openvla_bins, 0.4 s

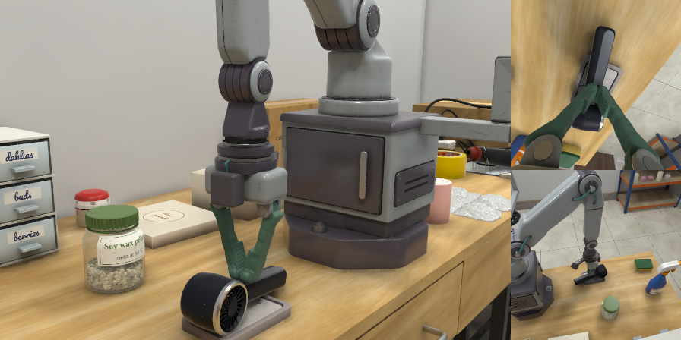R -12 115 638, -1 98 20, 82 12 -55, 0. Camera 304, 0 -98 -21

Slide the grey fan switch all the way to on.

129 111 124 128 128 128 102
